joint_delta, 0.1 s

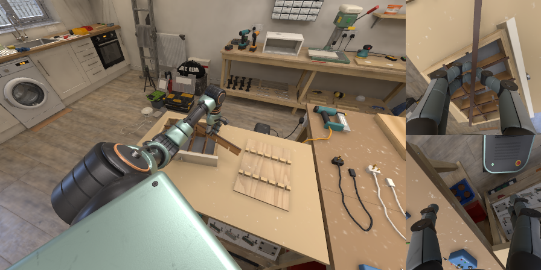R joints -33 6 142 1 -108 -87, 237 -263 61, 2 -7 -100, -1 100 -7, 126, tips 0 -75 146, 12 74 147, -12 74 147. L joints 28 35 82 31 -110 2, 530 468 146, 3 2 -100, -99 -14 -3, 2, tips 0 10 145, 12 -9 146, -12 -9 147. Torso joints 817. Base. Head 49 45. Camera 106 63 721, 46 53 -71, 75 -66 0

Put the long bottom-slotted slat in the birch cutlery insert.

R500500500499500500500 L451589506591537637498t500479489i500517493m500517493 B500500500
